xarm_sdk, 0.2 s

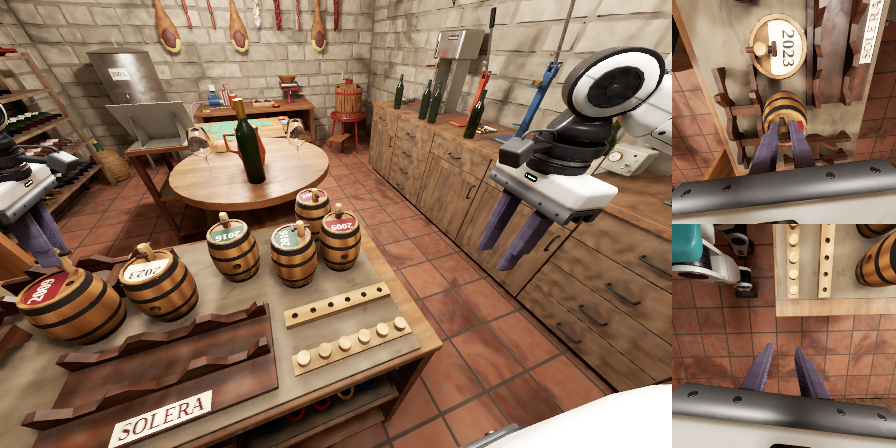R 320 -389 270, 0 0 -100, 99 -17 0, 38. L 609 386 244, -2 21 -98, -100 -6 1, 19. Base. Head -19 39. Camera 151 -28 561, 74 -25 -63, -33 -94 0
right.set_servo_cartesian([320.3, -389.2, 269.8, 180.0, 0.1, 80.2])
right.set_gripper_position(256)
left.set_servo_cartesian([609.2, 386.3, 243.9, 179.6, 12.0, -86.8])
left.set_gripper_position(129)
base.move(0.0, 0.0, 0.0)
head.move(-19.1, 38.8)

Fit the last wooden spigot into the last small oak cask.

right.set_servo_cartesian([320.0, -389.2, 269.9, 180.0, 0.1, 80.2])
left.set_servo_cartesian([608.7, 397.0, 233.9, 179.6, 12.0, -86.2])
left.set_gripper_position(3)
